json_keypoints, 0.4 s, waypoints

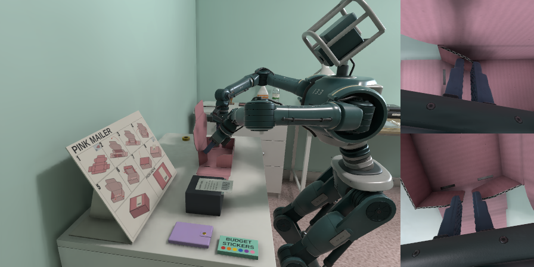R 500 -168 72, 1 9 -100, 100 -2 1, 18. L 541 23 68, 61 -15 -78, -23 -97 1, 12. Base. Camera 379 1068 483, 17 -94 -30, -98 -18 -1
{"right": {"points": [498.9, -179.2, 191.5, 481.7, -167.7, 71.9, 519.2, -168.3, 72.3]}, "left": {"points": [468.4, 41.3, 161.1, 537.6, 7.8, 67.6, 545.0, 38.7, 67.4]}, "base": [0.0, 0.0, 0.000]}

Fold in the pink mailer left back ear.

{"right": {"points": [499.7, -180.2, 185.1, 481.0, -168.2, 65.7, 519.1, -168.5, 65.8]}, "left": {"points": [439.4, 58.4, 191.2, 490.1, 25.2, 83.1, 492.7, 87.4, 83.1]}, "base": [-0.3, -0.3, 0.000]}
